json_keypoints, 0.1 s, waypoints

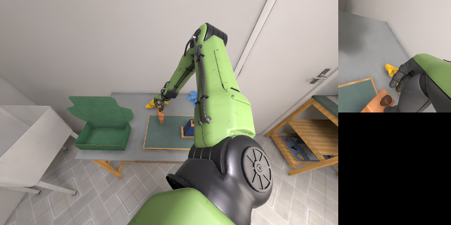R 513 -430 177, -1 0 -100, 98 -18 -1, 36, tips 15 21 125, 24 72 125, 6 72 125, -10 40 66. Base. Head -49 49. Camera 102 -59 747, 44 -50 -75, -75 -66 0
{"arm": {"points": [514.6, -429.8, 296.6, 485.9, -425.0, 176.9, 540.7, -435.2, 176.4], "thumb": [14.5, 21.5, 124.6], "index": [23.7, 72.3, 125.4], "middle": [6.5, 71.9, 125.2], "ring": [-9.9, 40.0, 66.1]}, "base": [0.0, 0.0, 0.000], "head": [-0.850, 0.850]}

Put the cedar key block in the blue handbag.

{"arm": {"points": [513.1, -431.0, 278.2, 486.3, -425.0, 158.1, 541.0, -435.6, 158.3], "thumb": [14.4, 21.3, 124.4], "index": [23.7, 72.5, 125.5], "middle": [6.5, 72.1, 125.2], "ring": [-9.8, 40.3, 66.9]}, "base": [0.0, 0.0, -0.001], "head": [-0.847, 0.851]}
